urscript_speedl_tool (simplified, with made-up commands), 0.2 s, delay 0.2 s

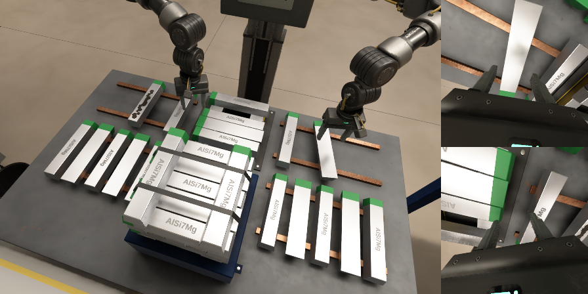R -88 682 649, 0 100 0, -98 0 -19, 62. L 395 681 505, 1 100 1, -100 1 10, 70. Base. Camera 788, 2 83 56, 100 -2 0

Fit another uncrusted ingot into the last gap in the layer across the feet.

right: speedl(in_tool([-0.045, 0.068, 0.001, 0.00, 0.01, 0.66]), a=5)
right: rq_move(112)
left: speedl(in_tool([0.000, 0.000, 0.000, 0.00, 0.00, 0.00]), a=5)
left: rq_move(94)
set_base([0.000, 0.000, 0.00])
